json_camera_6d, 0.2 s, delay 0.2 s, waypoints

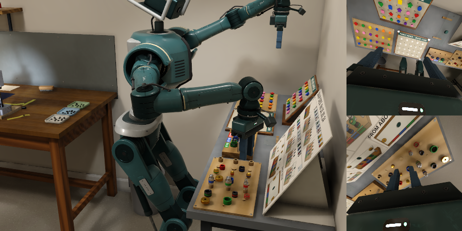R 225 118 1203, 1 93 36, -66 28 -70, 26. L 458 -314 1692, 1 93 36, -26 35 -90, 110. Base. Camera 655, -1 -93 -36
{"right": {"position": [0.225, 0.118, 1.203], "rotation": [0.750, 0.227, -0.621, -0.661, 0.277, -0.697], "gripper": 0.026}, "left": {"position": [0.458, -0.314, 1.692], "rotation": [0.966, 0.084, -0.245, -0.259, 0.345, -0.902], "gripper": 0.110}, "base": [0.000, 0.000, 0.000]}

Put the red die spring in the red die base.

{"right": {"position": [0.224, 0.151, 1.167], "rotation": [0.726, 0.238, -0.645, -0.687, 0.269, -0.675], "gripper": 0.026}, "left": {"position": [0.458, -0.314, 1.692], "rotation": [0.966, 0.084, -0.245, -0.259, 0.346, -0.902], "gripper": 0.110}, "base": [0.000, 0.000, 0.000]}
